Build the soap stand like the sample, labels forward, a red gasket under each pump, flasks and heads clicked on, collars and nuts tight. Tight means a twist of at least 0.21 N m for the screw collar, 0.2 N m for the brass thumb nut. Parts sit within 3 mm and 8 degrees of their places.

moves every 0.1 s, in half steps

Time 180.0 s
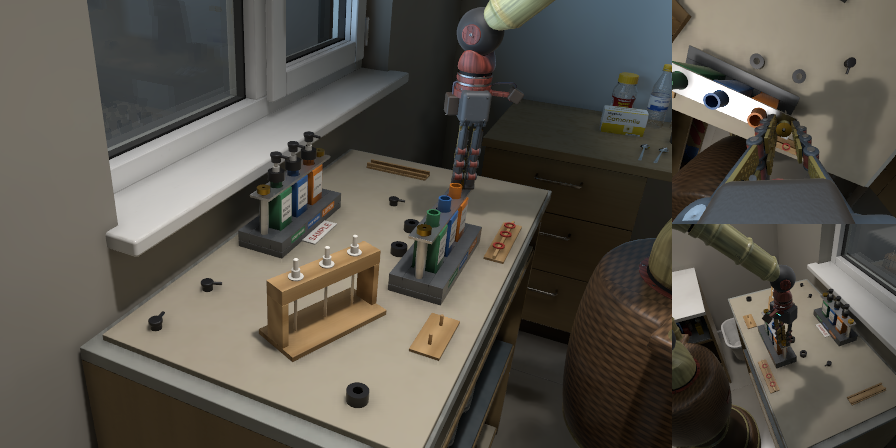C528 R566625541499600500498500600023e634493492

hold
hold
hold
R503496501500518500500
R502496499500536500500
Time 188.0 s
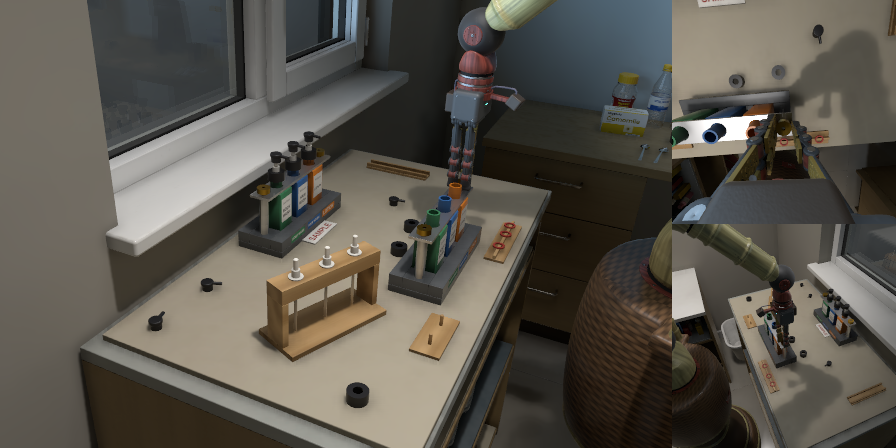C528 R567625541500600501556499583023e634493492

R497496499499576503510
R497496499499544503506
hold
R496496501
hold
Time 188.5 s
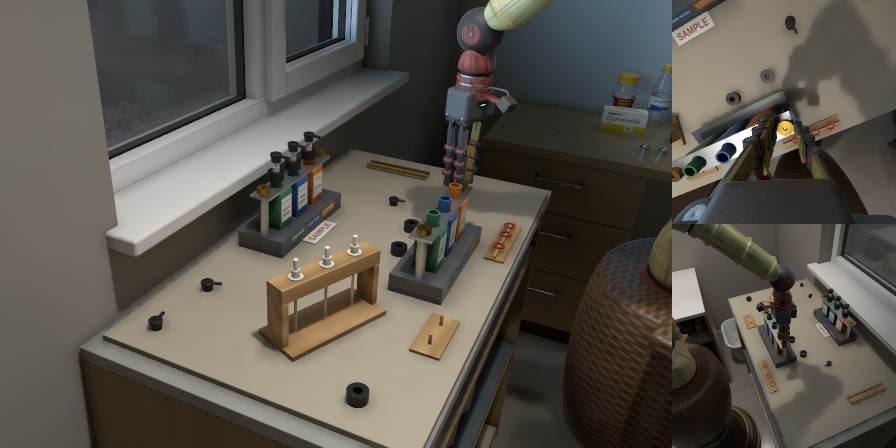C528 R566625540499600500575501566033e634493492

hold
hold
hold
R504498499500496500500
R504498499500476500500
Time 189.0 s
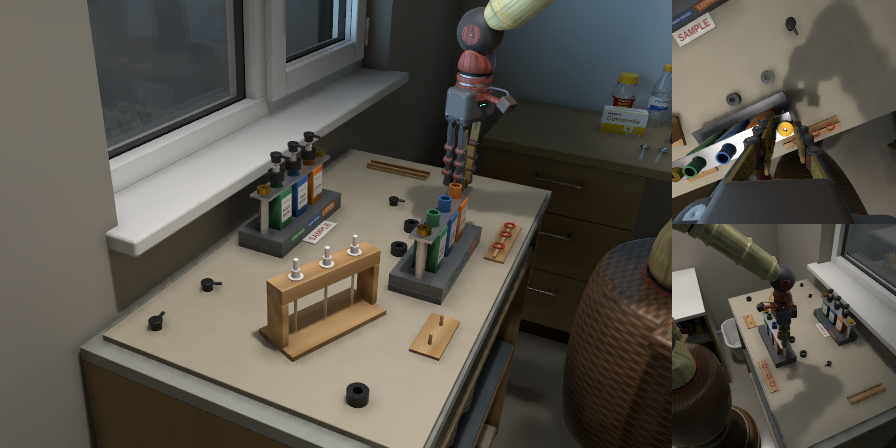C528 R566625541499600500574501567029e634493492

R504498499500452500500
R505498496500420500500
R504496499501400502484
R502496499500408500500
R501496502500430500500
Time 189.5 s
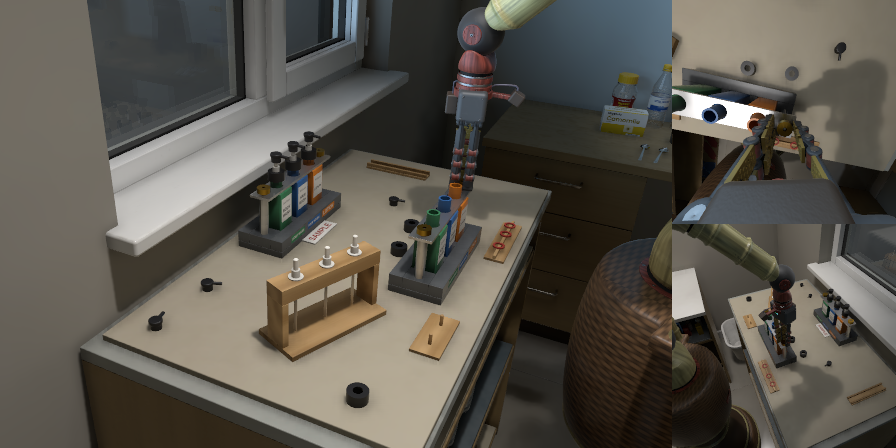C528 R566625540499600500513500599029e634493492

R501498502500460500500
Re493494504
R504496499
hold
hold
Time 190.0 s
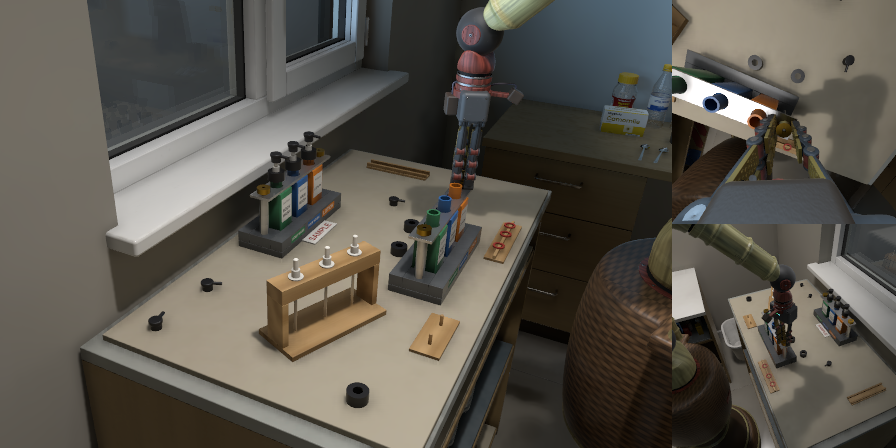C528 R566625541499600500502500600023e634492492

hold
R504496499500524500500
R504496499500550500500
R504496499500582500500
R501496497500604500500
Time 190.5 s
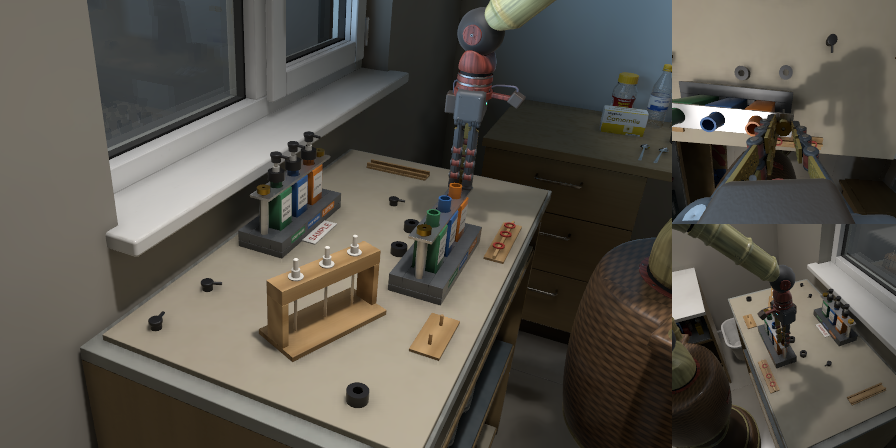C528 R567625541500600500532500595023e634492492

R499496496501596502500
R497496497501574502510
R496496499499542503506
hold
hold
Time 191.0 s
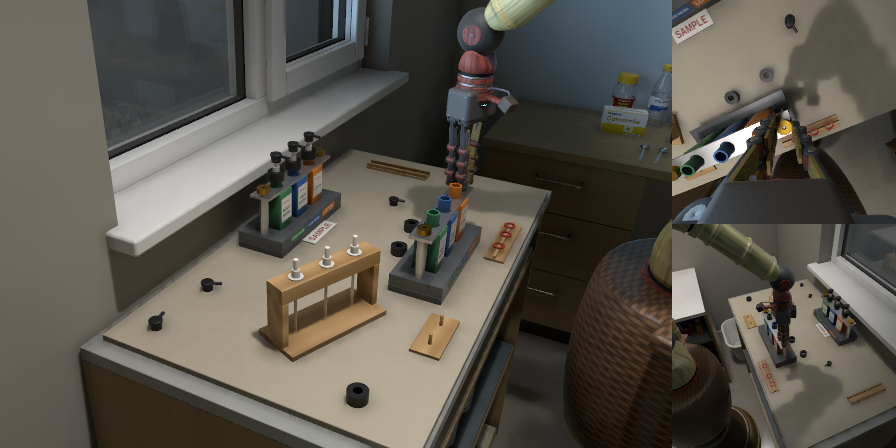C528 R567625540500600500575500566026e634492492

hold
hold
R504498499501498502500
R504498499501478502500
R504496499500452500500
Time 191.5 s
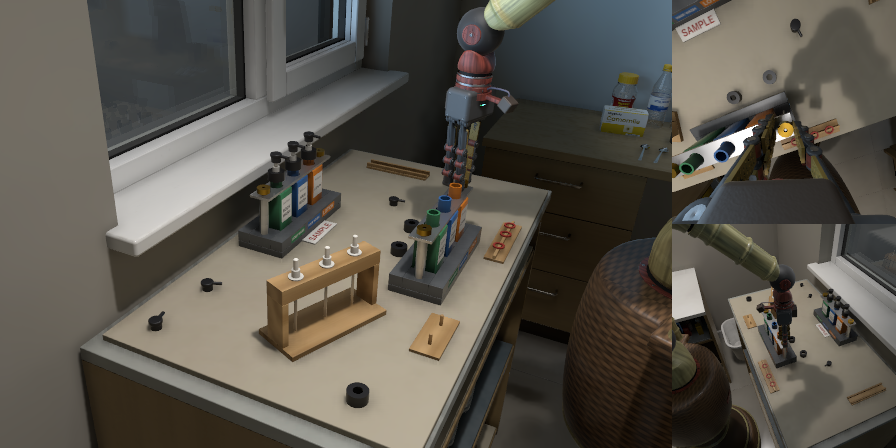C528 R566625541499600500568501573029e634492492

R504498499500420500500
R502496499500400500485
R502496499500408500500
R502496499500430500500
R503498501500462500500
